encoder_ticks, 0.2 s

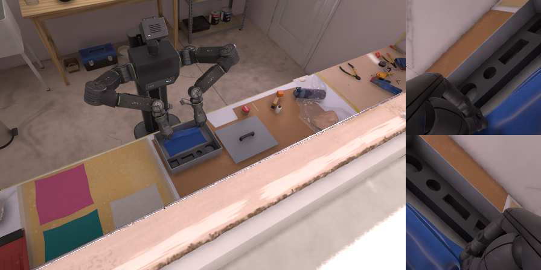R joints 123 37 -122 123 66 -60 90, 492 -94 105, 0 3 -100, 100 7 0, 0, tips 11 36 103, 18 41 105, 2 43 106, -11 38 102, -23 40 91. L joints 124 34 -122 123 67 -60 94, 490 83 106, 0 -4 -100, -100 4 0, 0, tips 13 -42 103, 18 -40 105, 3 -40 104, -11 -38 102, -24 -40 92. Torso joints 647. Base. Camera 1217 -342 1248, -47 31 -83, 45 89 7
3443,2471,660,3446,2801,1367,3076,0,11,36,103,18,41,105,2,43,106,-11,38,102,-23,40,91,3454,2438,655,3444,2806,1361,3122,0,13,-42,103,18,-40,105,3,-40,104,-11,-38,102,-24,-40,92,647,0,0,2048

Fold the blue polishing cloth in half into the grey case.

3436,2478,657,3482,2774,1355,3110,0,19,72,78,15,19,92,4,30,98,-11,38,102,-23,40,91,3447,2442,652,3478,2782,1347,3155,0,19,-74,78,15,-18,93,4,-29,98,-11,-38,102,-23,-40,92,647,0,0,2048
